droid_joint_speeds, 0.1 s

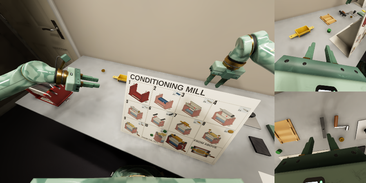R joints 84 63 -65 90 -138 120 3, 531 -409 130, 3 2 -100, -32 -95 -3, 44. L joints 67 71 -61 113 -80 50 -56, 512 209 158, 33 -76 -56, -92 -39 -1, 34. Torso joints 257. Base. Head 0 50. Camera 178 0 487, 64 0 -77, 0 -100 0

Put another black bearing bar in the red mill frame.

[-0.28, -0.03, 0.04, -0.04, 0.01, -0.29, 0.21, 0.60, -0.01, 0.01, 0.00, 0.00, 0.01, 0.00, -0.01, 0.69, 0.000, 0.000, 0.000, 0.00, 0.00, 0.00]
